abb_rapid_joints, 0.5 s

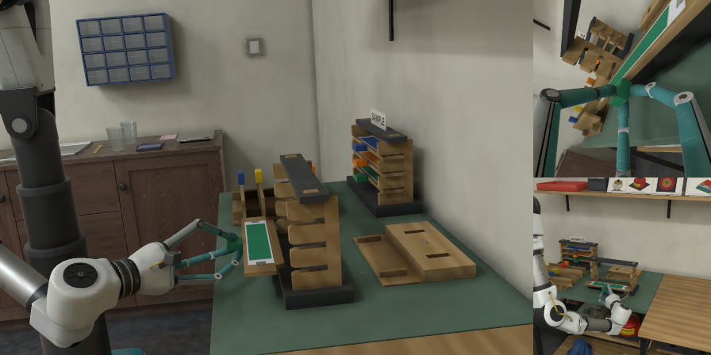R joints -18 18 21 70 -59 68 -118, 441 -328 856, 77 63 -10, -9 -5 -99, 14, tips 0 -15 199, 11 7 201, -10 8 201. Torso joints 494. Base. Camera 476 -1205 1215, 4 97 -26, 99 -7 -8
MoveAbsJ [-17.6,17.5,21.0,69.7,-58.9,68.0,-118.0], vmax, fine, tool0;
g_MoveTo 13.8;
Set_thumb [0.0,-14.6,199.1];
Set_index [10.5,7.3,200.8];
Set_middle [-9.6,8.1,201.0];
Set_torso [494.2];
Set_base [0.0,0.0,0.0];

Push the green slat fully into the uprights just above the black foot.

MoveAbsJ [-16.8,17.2,21.2,68.1,-58.4,68.6,-120.2], vmax, fine, tool0;
g_MoveTo 20.0;
Set_thumb [0.0,14.7,187.4];
Set_index [-1.1,-16.2,191.9];
Set_middle [2.7,-16.6,191.7];
Set_base [0.1,0.1,0.0];
